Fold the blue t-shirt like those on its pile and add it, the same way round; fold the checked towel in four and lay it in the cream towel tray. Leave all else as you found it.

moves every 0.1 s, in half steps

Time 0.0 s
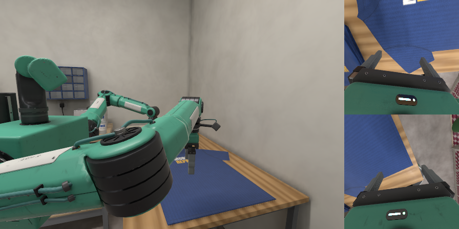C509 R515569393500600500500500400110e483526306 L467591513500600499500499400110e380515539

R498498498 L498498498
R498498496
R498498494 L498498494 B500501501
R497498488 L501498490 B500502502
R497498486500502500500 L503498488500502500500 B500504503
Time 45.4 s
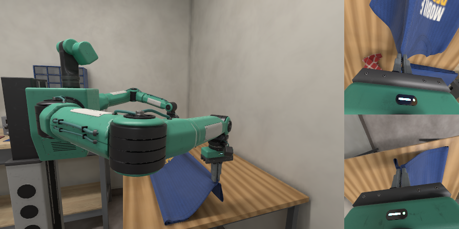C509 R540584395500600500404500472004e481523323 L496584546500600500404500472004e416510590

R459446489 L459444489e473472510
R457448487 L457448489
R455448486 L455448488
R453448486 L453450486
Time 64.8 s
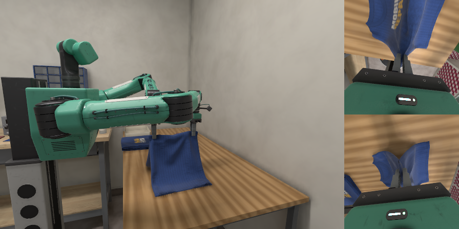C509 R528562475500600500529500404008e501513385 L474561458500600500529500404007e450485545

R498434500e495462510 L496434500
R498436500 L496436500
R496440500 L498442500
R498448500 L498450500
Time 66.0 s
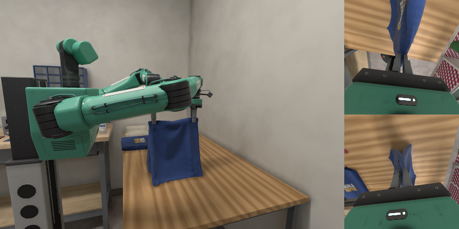C509 R528544475500600500529500404008e500502387 L474544458500600500529500404007e445476546

R496498500
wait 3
R496492498 L498494500
R496480498e500486504 L498482500e502486498
R498466500e500470506 L498466500e502470500
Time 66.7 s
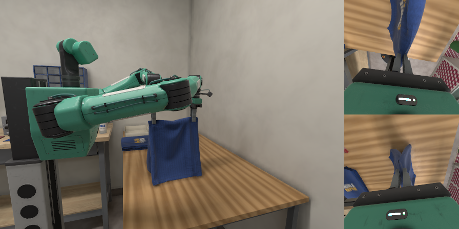C509 R528543475500600500529500404008e500501387 L474543458500600500529500404007e445475546

R496454500e500460506 L496454500e502460500
R496446500e499456508 L496446500e500458500
R498448500e500458506 L498450500e500460500
R498456500e500462506 L498456500e502464500
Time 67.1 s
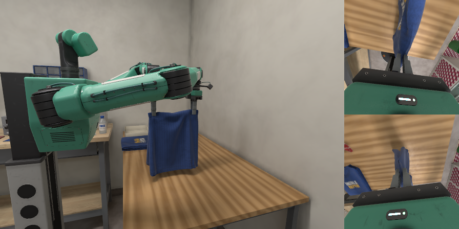C509 R528532475500600500529500404008e499491387 L474532458500600500529500404007e444465546

R498462500e502464506 L498460500e504466500
R498456500e500460506 L498456500e504462500
R496454500e500460506 L496456500e502460500
R496456500e500460504 L496456500e502462500
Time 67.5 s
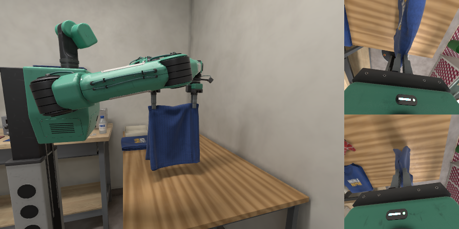C509 R528523475500600500529500404008e499482387 L474523458500600500529500404007e444456546

R496458500e500462504 L496458500e502462500
R498458500e502462504 L498460500e502462500
R498466500e502466504 L498466500e504466500
R498478500e502476504 L498478500e506478500
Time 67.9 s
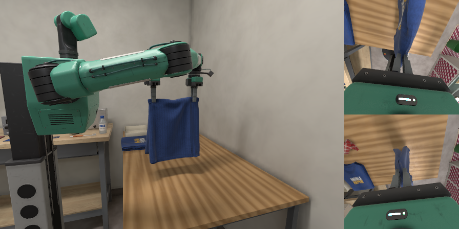C509 R528515475500600500529500404008e499474387 L474515458500600500529500404007e444447546

hold
hold
hold
hold
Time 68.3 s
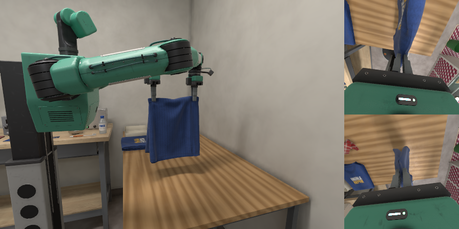C509 R528514475500600500529500404008e500472387 L474514458500600500529500404007e445446546

hold
L496498500
hold
hold
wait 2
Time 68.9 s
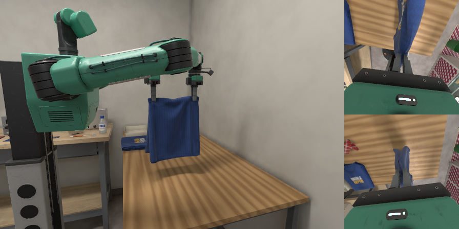C509 R528514475500600500529500404008e500472387 L474514458500600500529500404007e445446546

hold
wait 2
B500500501
B502504508
R496498500 B505510523
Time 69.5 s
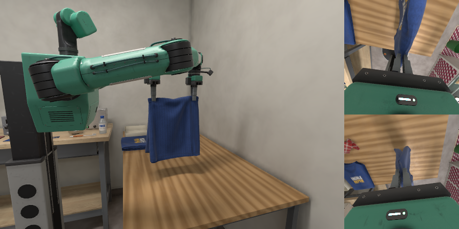C509 R528514478500600501531501405008e500472389 L474514460500600500531500405007e444446547

B508517539
B511523552
R495498512 B513528562
B514530568
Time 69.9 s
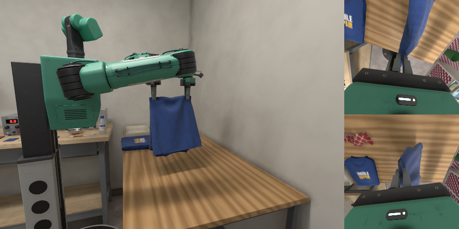C509 R521515516499600500546500411008e507472419 L471514490500600500546500411007e429446567

B514531570
B513529566
R496496494500498498500 B511526559
B509521548
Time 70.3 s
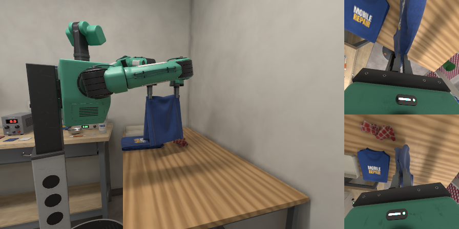C509 R504514557500600500562500422008e510472460 L460514521500600500562499421007e404446590

B507515535
B504508519
hold
hold
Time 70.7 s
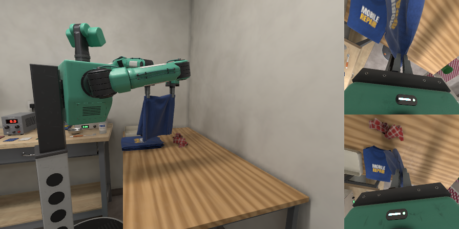C509 R499514566500600500566499425008e509472474 L456514529500600500566500425007e394446597

hold
hold
L496498506500498500500
hold
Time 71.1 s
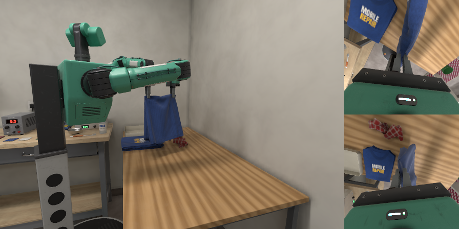C509 R499514566500600500566500425008e509472474 L457514529500600500566500425007e394446597

hold
hold
hold
hold
